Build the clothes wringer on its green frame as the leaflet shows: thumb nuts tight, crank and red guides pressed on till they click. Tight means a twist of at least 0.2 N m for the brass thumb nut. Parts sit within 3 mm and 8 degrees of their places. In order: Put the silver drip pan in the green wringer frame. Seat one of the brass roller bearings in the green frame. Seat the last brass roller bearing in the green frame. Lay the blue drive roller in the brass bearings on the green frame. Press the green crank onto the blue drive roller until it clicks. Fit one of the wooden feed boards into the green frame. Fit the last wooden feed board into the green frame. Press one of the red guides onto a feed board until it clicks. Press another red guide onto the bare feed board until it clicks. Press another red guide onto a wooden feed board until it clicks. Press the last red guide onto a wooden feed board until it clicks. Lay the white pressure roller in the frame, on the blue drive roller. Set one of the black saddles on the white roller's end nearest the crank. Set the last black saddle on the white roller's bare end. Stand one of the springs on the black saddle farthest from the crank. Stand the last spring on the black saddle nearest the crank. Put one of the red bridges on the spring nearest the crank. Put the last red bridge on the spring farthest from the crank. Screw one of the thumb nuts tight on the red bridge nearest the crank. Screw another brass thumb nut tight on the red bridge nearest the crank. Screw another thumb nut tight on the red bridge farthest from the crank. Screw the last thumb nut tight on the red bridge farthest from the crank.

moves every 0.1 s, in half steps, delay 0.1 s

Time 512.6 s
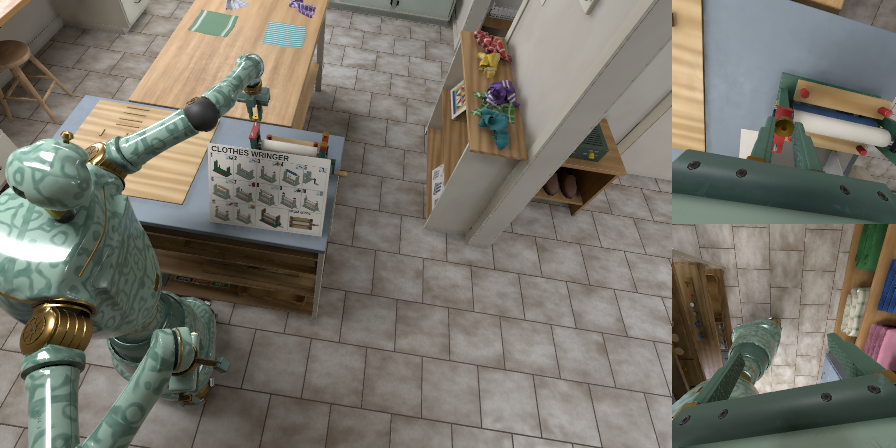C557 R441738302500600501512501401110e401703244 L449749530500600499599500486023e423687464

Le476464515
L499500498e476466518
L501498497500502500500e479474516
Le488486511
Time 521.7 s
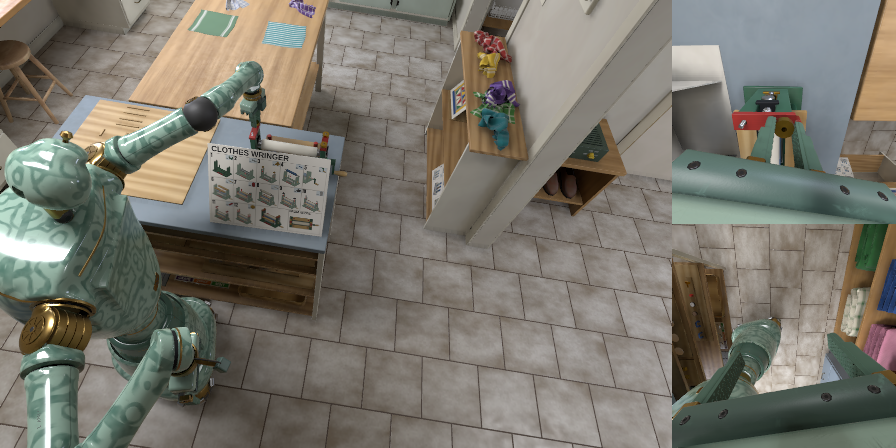C557 R441737302500600501512501401110e400703244 L449754529501600501544498590022e423686462

L500498500501608502500
L500498500501608502500
L500498500501606502500
L500498500500606500500
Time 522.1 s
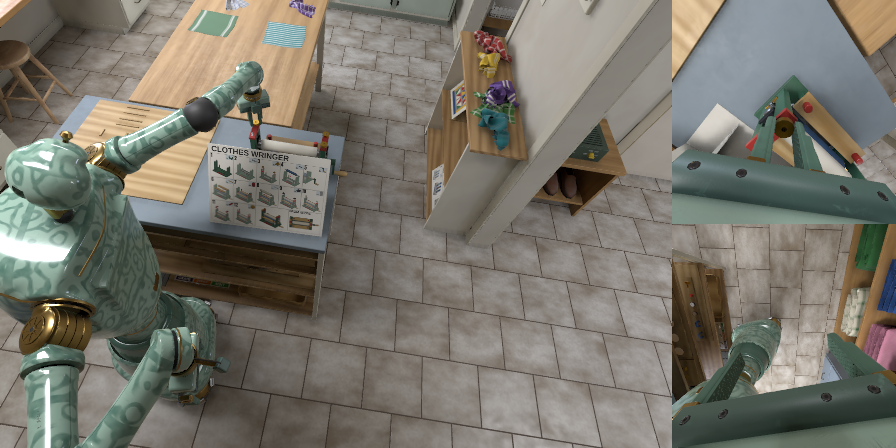C557 R441737302500600501512501401110e400703244 L449754529501600501595499532022e423686462

L500498500500608500500
L500498500501608502500
L500498500501608502500
L500498500501608502500
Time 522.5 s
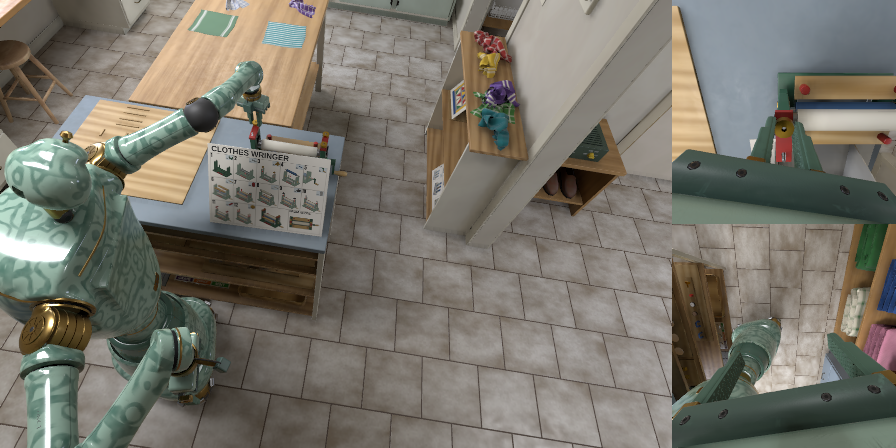C557 R441737302500600501512501401110e400703244 L449754529501600500584499446022e423687462

L500498500501608502500
L500498500501608502500
L500498500501608502500
L500498500501608502500
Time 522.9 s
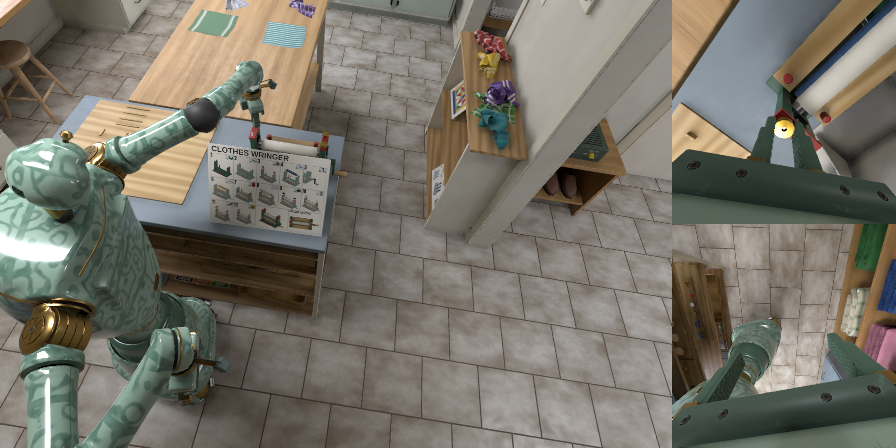C557 R441737302500600501512501401110e400703244 L448754529501600500530500405022e423687463

L500498500501606502500
L500498500500606500500
L498498501500608500500
L497498499502608499500
